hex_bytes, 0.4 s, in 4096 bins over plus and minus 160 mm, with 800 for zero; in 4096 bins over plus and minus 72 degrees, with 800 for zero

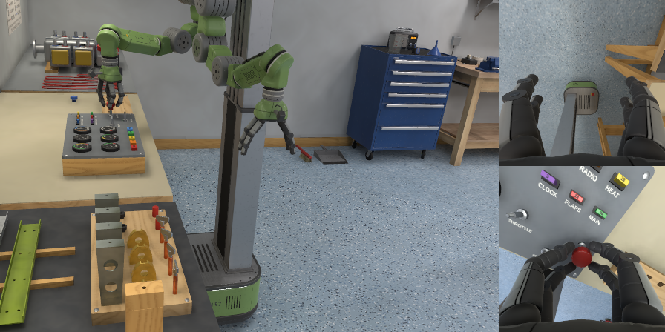R -493 529 1848, 0 100 1, -75 0 66, 19, tips 18 -17 147, 18 18 147, -18 18 147, -18 -18 147. L 94 479 1341, 0 100 0, -96 0 -27, 126, tips 18 74 147, 18 -74 147, -18 -74 147, -18 74 147. Base. Camera 647, 3 37 93, 100 -9 0

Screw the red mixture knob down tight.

800800800800800800F3B80081C7F68007BB8018007C9801800847801800800800800800800000800800800800800800800800800800800800800800800
